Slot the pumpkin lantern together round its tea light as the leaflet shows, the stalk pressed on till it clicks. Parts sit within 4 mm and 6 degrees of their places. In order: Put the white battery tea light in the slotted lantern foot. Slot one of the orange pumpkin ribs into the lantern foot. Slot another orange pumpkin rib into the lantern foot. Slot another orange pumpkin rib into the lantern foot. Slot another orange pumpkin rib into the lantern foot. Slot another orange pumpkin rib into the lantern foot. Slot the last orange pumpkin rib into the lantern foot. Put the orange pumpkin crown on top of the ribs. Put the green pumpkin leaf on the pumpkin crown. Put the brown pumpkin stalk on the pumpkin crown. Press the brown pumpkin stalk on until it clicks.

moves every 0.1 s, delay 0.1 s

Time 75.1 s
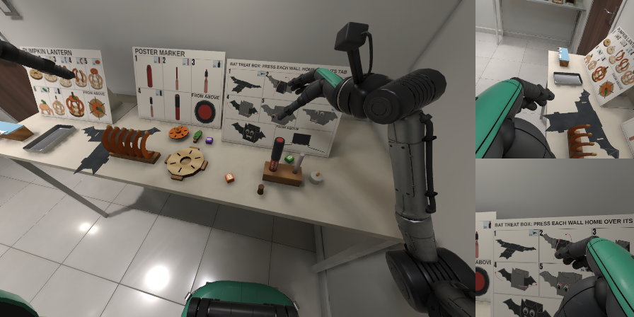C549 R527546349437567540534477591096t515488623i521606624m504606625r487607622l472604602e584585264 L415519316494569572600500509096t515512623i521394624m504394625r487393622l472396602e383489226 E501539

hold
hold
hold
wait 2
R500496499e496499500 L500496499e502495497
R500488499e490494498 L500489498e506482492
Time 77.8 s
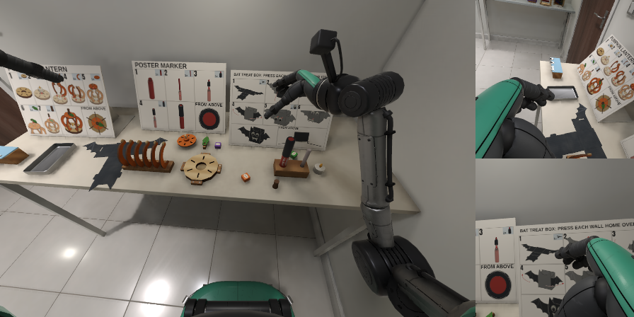C547 R524547354436566538531477592096t515488623i521606624m504606625r487607622l472604602e575589268 L413520319492569572599499511096t515512623i521394624m504394625r487393622l472396602e388483223 E500540

B492546483
B493541484
B494534487
B495527490
B496519493
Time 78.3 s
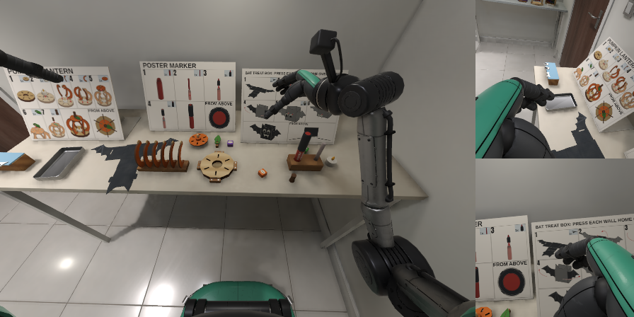C547 R524547354436567538531477592096t515488623i521606624m504606625r487607622l472604602e575589268 L413521319492569572599499511096t515512623i521394624m504394625r487393622l472396602e388483223 E500540

B498509496
hold
hold
hold
hold
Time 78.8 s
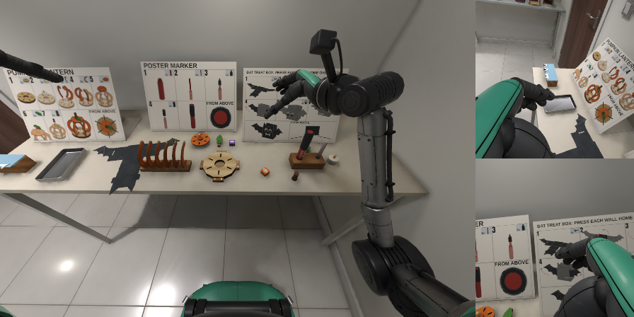C547 R524547354436566538531477592096t515488623i521606624m504606625r487607622l472604602e574589267 L413520319492569572599500511096t515512623i521394624m504394625r487393622l472396602e387483223 E500540

hold
hold
hold
hold
Rm500497500
